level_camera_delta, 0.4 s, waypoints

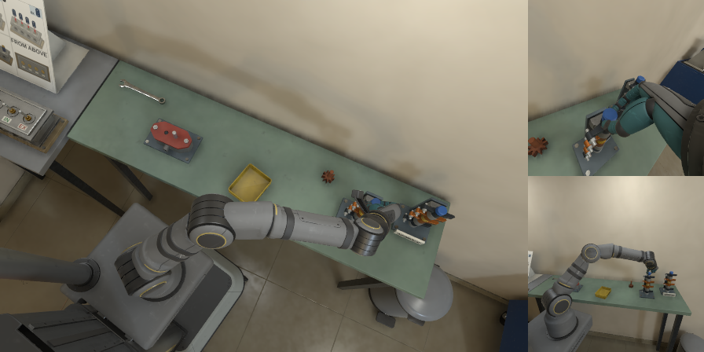R 351 893 229, -5 88 47, 99 0 11, 11, tips 14 22 104, 13 54 105, 6 38 52. Base. Camera 1084, 6 95 32, 100 -6 0

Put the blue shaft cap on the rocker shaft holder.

R500505500500500500489t501510497i502489497m500499501 B500500500
